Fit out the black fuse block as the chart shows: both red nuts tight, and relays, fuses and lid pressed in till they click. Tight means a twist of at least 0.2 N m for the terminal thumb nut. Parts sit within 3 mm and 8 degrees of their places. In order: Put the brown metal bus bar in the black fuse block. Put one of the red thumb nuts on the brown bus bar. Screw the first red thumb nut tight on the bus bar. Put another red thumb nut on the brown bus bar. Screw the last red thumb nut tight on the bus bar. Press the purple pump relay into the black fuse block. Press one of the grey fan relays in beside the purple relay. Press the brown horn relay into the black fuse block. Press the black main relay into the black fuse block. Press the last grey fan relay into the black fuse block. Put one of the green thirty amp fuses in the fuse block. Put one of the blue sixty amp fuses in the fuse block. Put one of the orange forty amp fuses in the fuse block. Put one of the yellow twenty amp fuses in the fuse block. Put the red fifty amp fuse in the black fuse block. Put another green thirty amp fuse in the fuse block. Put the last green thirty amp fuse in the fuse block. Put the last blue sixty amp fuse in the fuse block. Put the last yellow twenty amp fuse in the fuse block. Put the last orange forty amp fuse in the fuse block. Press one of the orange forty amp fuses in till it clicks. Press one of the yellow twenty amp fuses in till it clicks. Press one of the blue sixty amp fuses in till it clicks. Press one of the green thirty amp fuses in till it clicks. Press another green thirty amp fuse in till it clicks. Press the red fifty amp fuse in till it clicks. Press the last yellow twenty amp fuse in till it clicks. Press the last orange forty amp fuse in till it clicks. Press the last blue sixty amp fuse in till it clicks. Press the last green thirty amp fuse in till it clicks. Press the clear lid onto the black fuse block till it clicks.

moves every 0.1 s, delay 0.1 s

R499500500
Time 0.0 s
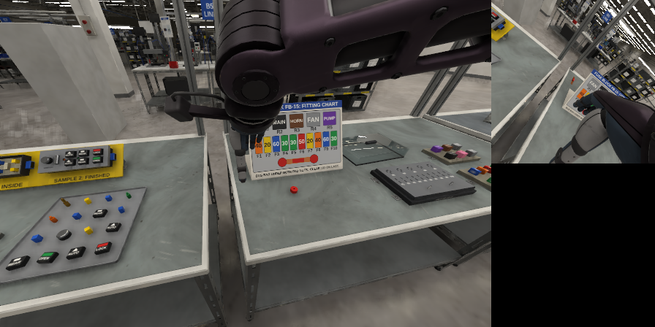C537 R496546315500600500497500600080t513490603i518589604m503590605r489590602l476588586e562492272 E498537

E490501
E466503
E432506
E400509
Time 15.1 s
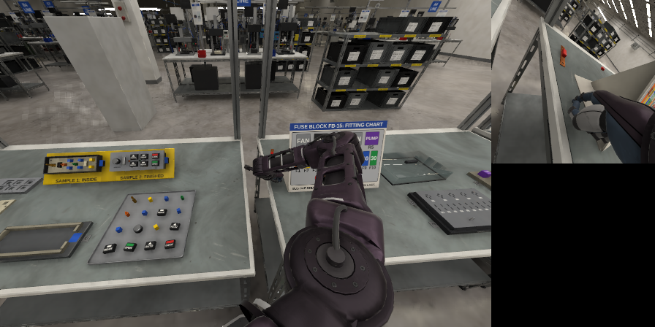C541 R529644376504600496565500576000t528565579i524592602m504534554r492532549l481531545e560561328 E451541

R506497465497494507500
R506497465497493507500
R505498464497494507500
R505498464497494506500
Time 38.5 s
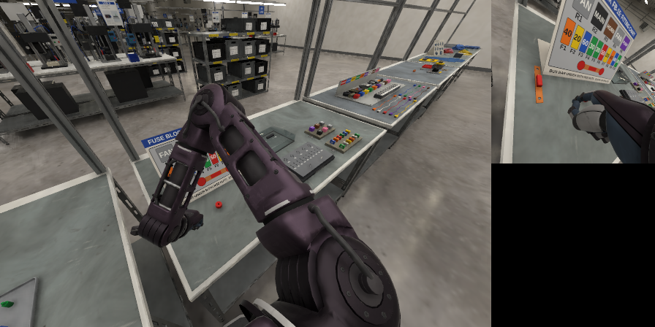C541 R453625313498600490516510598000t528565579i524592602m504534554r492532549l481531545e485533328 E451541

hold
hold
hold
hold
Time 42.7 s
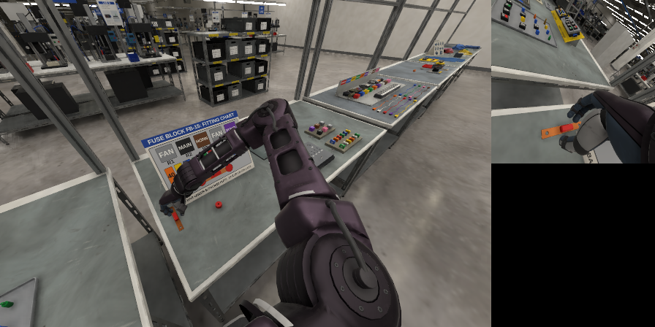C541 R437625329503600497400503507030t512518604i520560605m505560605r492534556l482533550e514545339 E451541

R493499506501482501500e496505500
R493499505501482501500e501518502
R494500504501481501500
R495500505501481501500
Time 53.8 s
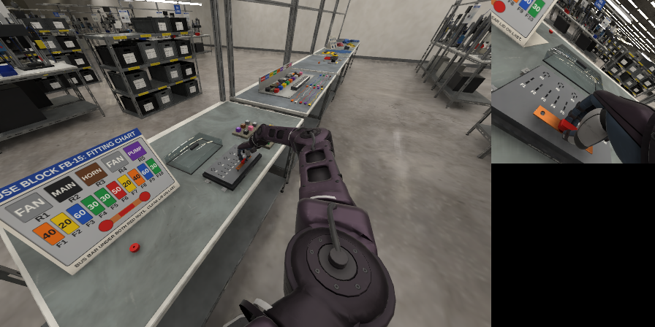C541 R495628404495600496419498559009t512527604i519548606m505550605r491536547l482535542e542562336 E451541

hold
R499498498
hold
hold
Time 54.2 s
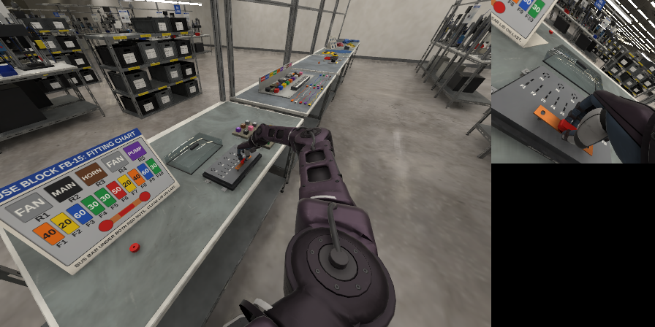C541 R495628404495600496419498559009t512526605i519547606m504549605r491536547l482535542e542562336 E451541

R499501500501497500500
R499502501501495499500
R499502501
Rt503518493m501495497
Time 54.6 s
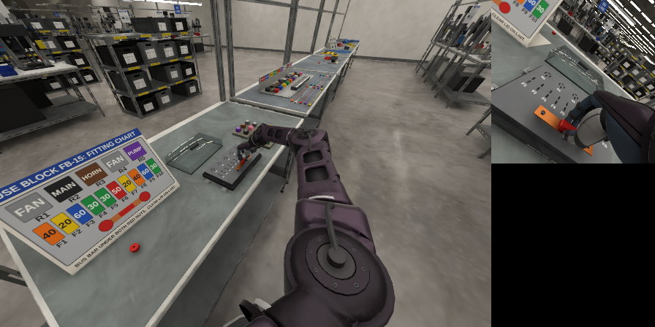C541 R494629405496600497417499556009t512526605i519547606m504549605r491536547l482535542e540563337 E451541

R499501498
R500503498
R500505498
R500504499
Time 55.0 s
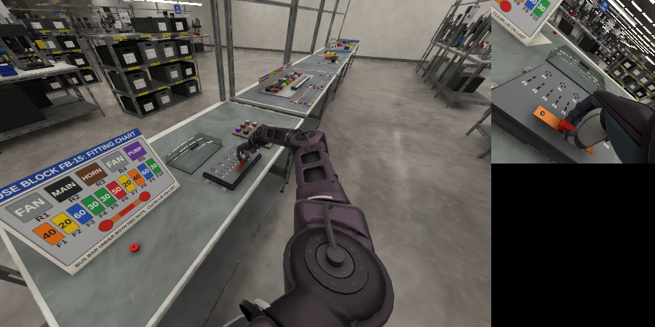C541 R494631405496600497417499556009t512527604i519548606m506549605r491536547l482535542e539564337 E451541

R500502499
R499500498
hold
hold
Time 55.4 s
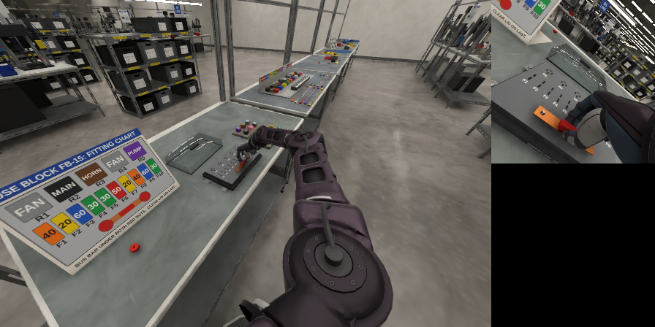C541 R494632405496600497417499556009t512527604i519548606m506549605r491536547l482535542e538565337 E451541

R500501498
R500504498
R500505499
R500504499
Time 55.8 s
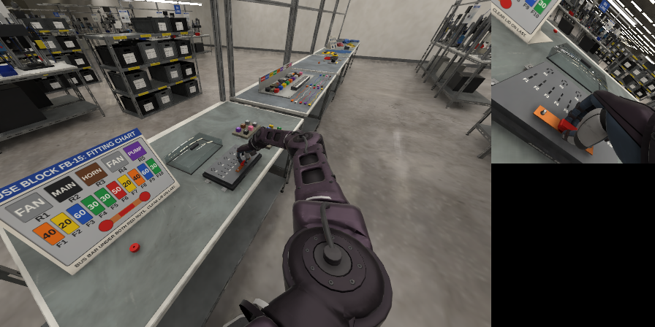C541 R494633405496600497417499556009t512527604i519548606m506549605r491536547l482535542e538566337 E451541

R500502498
hold
hold
hold
Rt503513496i499491496m499496498
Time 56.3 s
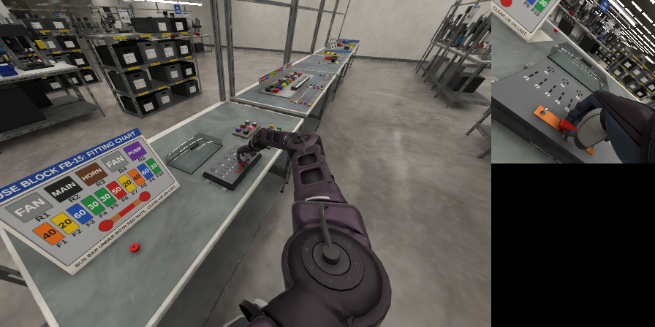C541 R494634405496600497417499556009t512527604i519548606m506549605r491536547l482535542e538566337 E451541

Rt501504499i500497499m500499500
Rt500499500i500501500m500501500
Rt500497500i499503500m500503500
Rt500495500i500505500m500505500
Rt500484500i501520499m500517500r500500501l500499503
Rt500487500i500518499m500515500r500498505
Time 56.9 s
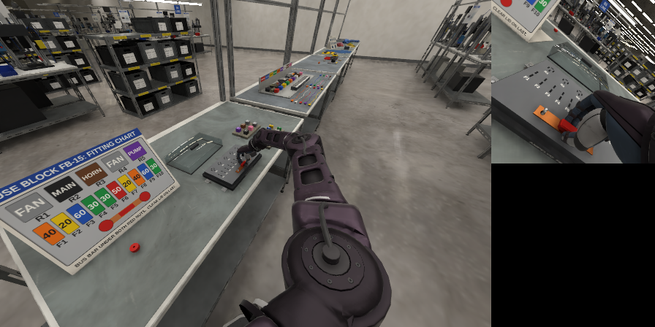C541 R494634405496600497417499556017t512522605i519552606m506553605r491536547l482535543e538566337 E451541

Rt501491500i500512499r500499504l501498505
Rt501498500l500499502
Rr500500502l501498503
R499497498
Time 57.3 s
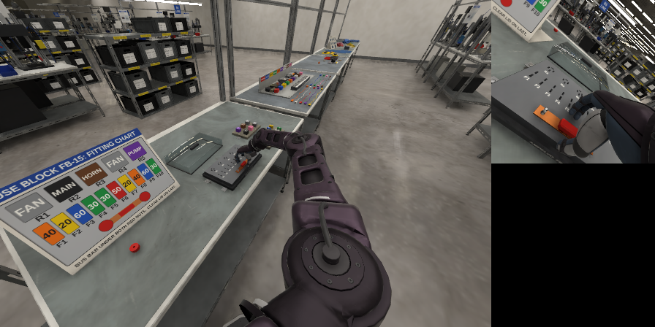C541 R494634405496600497417499556043t513511605i520567605m506567605r491535551l482533547e538566337 E451541

R497486496r500500502l501499502
R493474491r500500502
R482475479500502500500l500500501e518475497
R471483467500505500500r500500502
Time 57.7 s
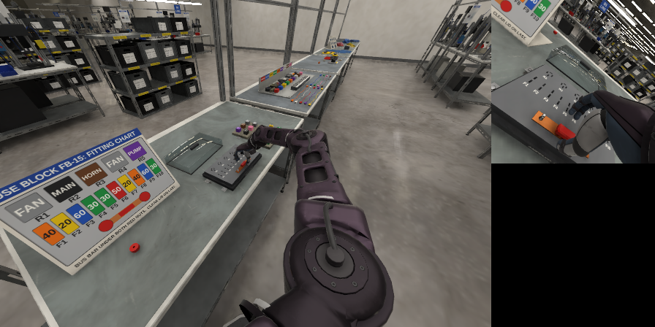C541 R492628402496600497417499556043t513512605i520567605m505567605r491534554l482532549e543560336 E451541

R465491461500506500500l500501501
R463496459500506500500e505490500
R462499458500505499500e500498501
R463500459500506499500
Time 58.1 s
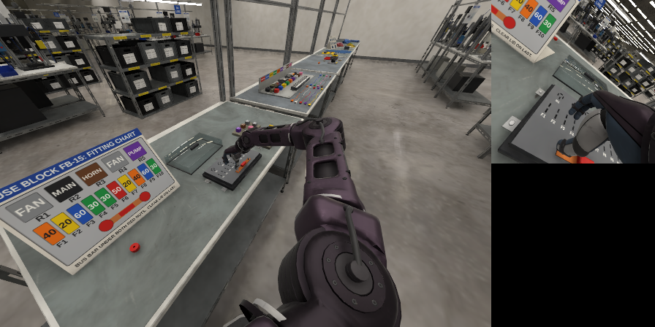C541 R477624387497600497422499563043t513512605i520567605m505567605r491534555l482533550e545554336 E451541

R463499460500506500500
R463499460500506500500
R464500461500506500500
R464500461501506500500
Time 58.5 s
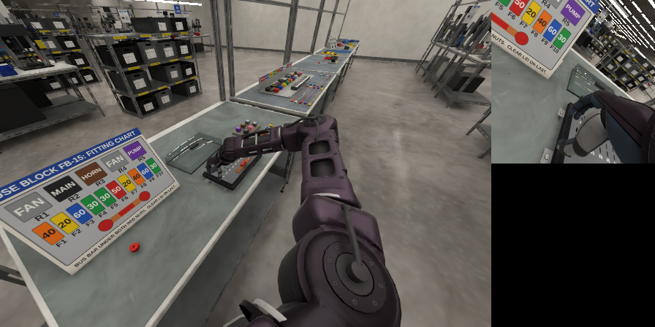C541 R462624370498600498427500569043t513512605i520567605m505567605r491534555l482533550e538554338 E451541

R463499460501506500500
R463499459500506499500
R463500460500506499500e460500504
R463500460500506500500
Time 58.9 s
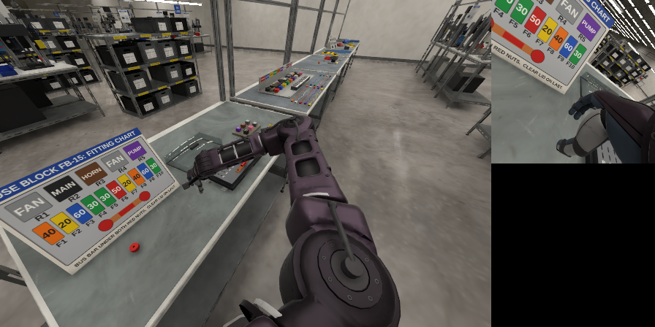C541 R446624353498600499434500575043t513512605i520567605m505567605r491534555l482533550e523555340 E451541

R464499460500505500500
R464499460500505500500e453501495
R464500460500506500500e449499491
R463500459500506499500e448499487
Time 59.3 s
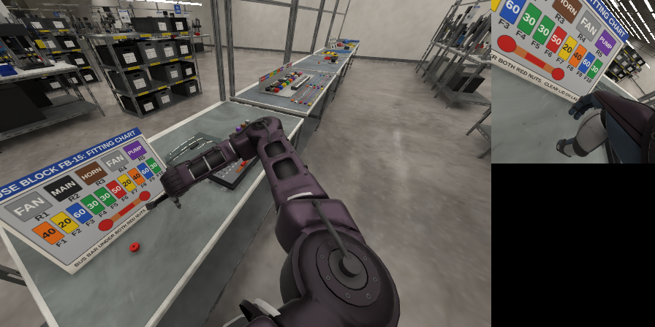C541 R430624336499600499440500580043t513512605i520567605m505567605r491534555l482533550e502556338 E451541

R464500459500505499500e445493482
R464499460500505500500
R464498460500505500500
R466502461500505499500
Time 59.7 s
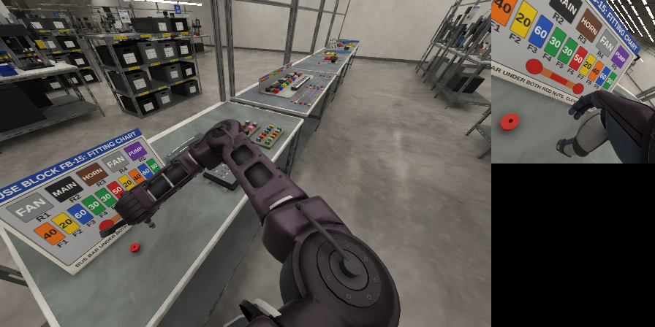C541 R415625319500600499447500585043t513512605i520567605m505567605r491534555l482533550e481556329 E451541

R473513469501504500500
R481525479501503500500e463489470
R491529489
R497524497
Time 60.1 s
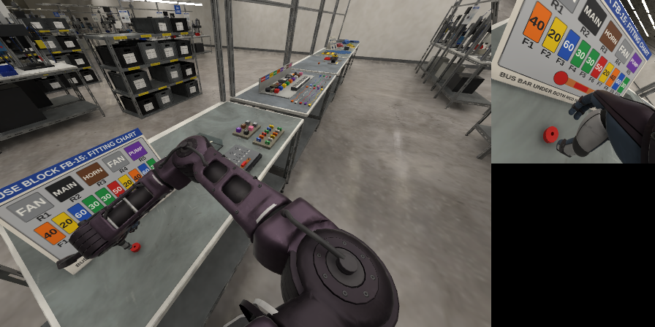C541 R404632308500600500452500588043t513512605i520567605m505567605r491534555l482533550e466556318 E451541

R501516499
hold
hold
hold
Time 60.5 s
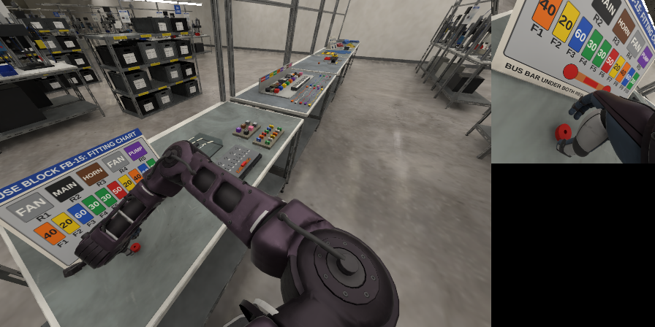C541 R404638308500600500452500588043t513512605i520567605m505567605r491534555l482533550e466560317 E451541

R502504497
R504509497
R503511497
R502510498
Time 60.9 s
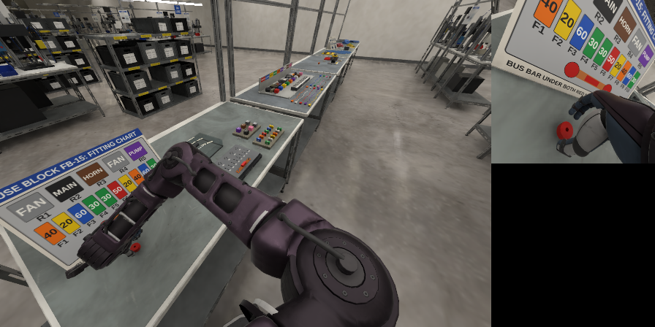C541 R405640307500600500452500588043t513512605i520567605m505567605r491534555l482533550e466562317 E451541

hold
R500501499
hold
hold
hold
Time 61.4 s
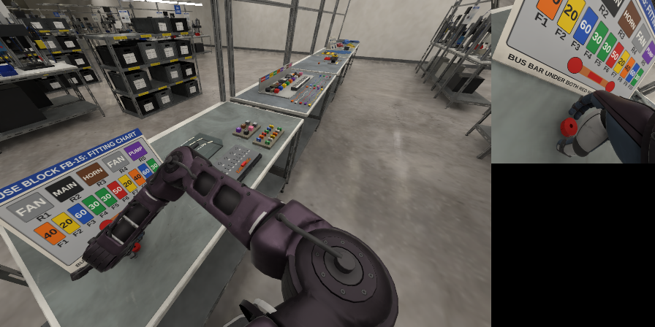C541 R405642307500600500452500588043t513512605i520567605m505567605r491534555l482533550e466563317 E451541

hold
hold
R501500499
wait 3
Rt500505499i500496500m500495500
hold
Rt500505500i500495500
Rt500504500i500496500m500495500
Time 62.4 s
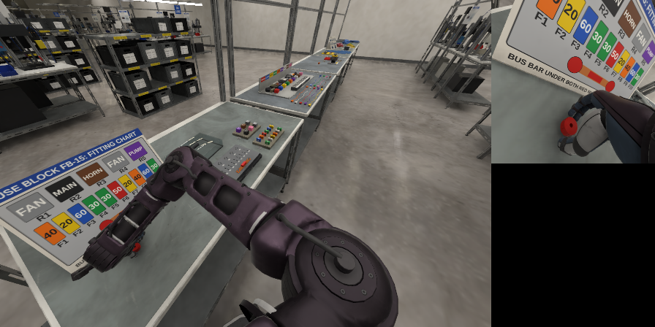C541 R405643307500600500452500588034t513516604i520563605m505562605r491534555l482533550e466563317 E451541

Ri500496500
Rt500504500i500496500m500496500
Ri500496500m500496500
Rt499503500i500496500m500496500
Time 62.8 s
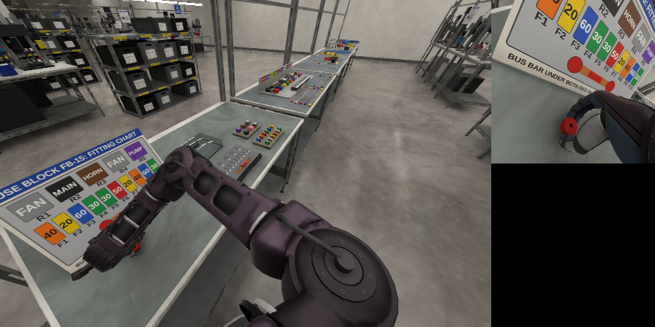C541 R405643307500600500452500588025t513520604i520558605m505558605r491534555l482533550e466563317 E451541

Rt499504500i500496500m500496500
Rt500499500i500496500m500495500
Rt500501500i500501500m500499500
Rt501508498i500498499m500497498r500500499l500500499
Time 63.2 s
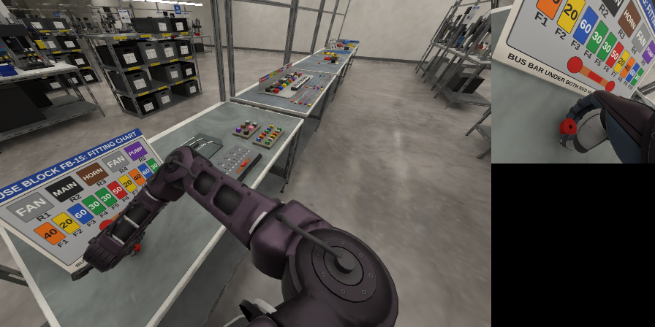C541 R405642307500600500452500588023t513519605i520555605m505554606r491534555l482533550e466563317 E451541

Rt501518495i499495498m500495497r500500497l500500498
Rt502521494i499491498m499492497l501500498
R500494499t501518495l501500498e499493500
R500484499i499490498m499491497r500500498l501501498
